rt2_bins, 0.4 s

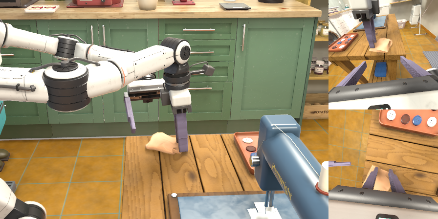R 624 -163 816, 9 2 -100, -9 -100 -3, 41. L 577 -33 809, 3 -87 -50, -100 -3 -1, 128. Camera 389 -1086 1325, 18 90 -40, 98 -20 0

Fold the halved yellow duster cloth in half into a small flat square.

0 133 122 128 127 128 137 174 128 128 128 128 128 128 1
